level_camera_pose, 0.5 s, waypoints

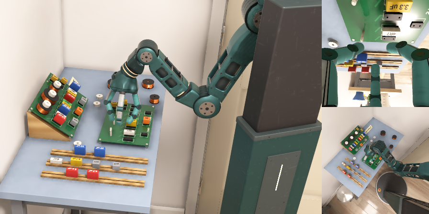R -72 865 1329, -7 93 -37, 84 -15 -52, 46, tips 0 -32 153, 27 16 152, -27 16 152. Base. Camera 949, 4 52 85, 100 -7 0
R482716582493593463584485448046t500500500i500500500m500500500 B500500500

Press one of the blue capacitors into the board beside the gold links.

R452719555497593463583481447046
